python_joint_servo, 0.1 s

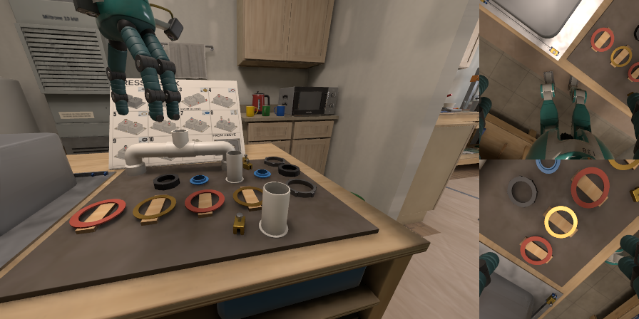R joints 111 62 -82 103 -72 87 56, 458 -148 187, 0 1 -100, -99 -14 0, 115, tips 0 -67 145, 12 65 146, -12 66 146. L joints 122 46 -66 77 -68 111 -26, 468 69 349, 0 0 -100, 0 -100 0, 126, tips 0 75 145, 12 -74 147, -12 -74 147. Torso joints 467. Base. Head -46 20. Camera 172 -68 196, 65 -67 -34, -72 -70 0
right.servo_j([1.945, 1.085, -1.429, 1.795, -1.258, 1.522, 0.970])
right.gripper.move(0.115)
right.move_thumb(0.000, -0.067, 0.145)
right.move_index(0.012, 0.065, 0.146)
right.move_middle(-0.012, 0.066, 0.146)
left.servo_j([2.130, 0.795, -1.158, 1.344, -1.195, 1.929, -0.446])
left.gripper.move(0.126)
left.move_thumb(0.000, 0.075, 0.145)
left.move_index(0.012, -0.074, 0.147)
left.move_middle(-0.012, -0.074, 0.147)
torso.move(0.467)
base.move(0.000, 0.000, 0.000)
head.move(-0.800, 0.349)

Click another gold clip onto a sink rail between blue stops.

right.servo_j([1.945, 1.077, -1.430, 1.785, -1.259, 1.525, 0.967])
right.move_middle(-0.012, 0.065, 0.146)
left.servo_j([2.126, 0.797, -1.158, 1.341, -1.197, 1.927, -0.452])
base.move(-0.018, -0.021, -0.065)
